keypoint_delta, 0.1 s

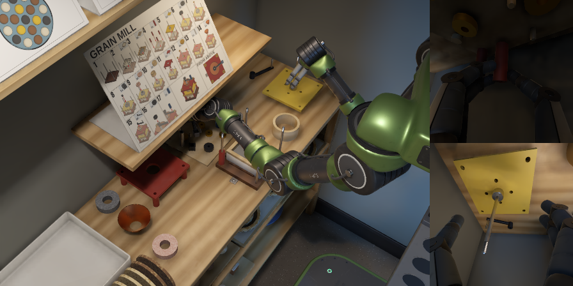R 328 1285 1450, -16 93 32, -63 15 -76, 115, tips 0 -67 145, 12 65 147, -12 65 147. L -82 1361 1321, -17 70 70, -97 0 -23, 14, tips 0 16 145, 12 -16 146, -12 -15 146. Base. Camera 1427, 1 76 65, 100 -1 0

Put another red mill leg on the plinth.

R500500500501500500501500500t500500500m500500500 L501485498512498504486498497t500492497i500506498m500506498 B500500500
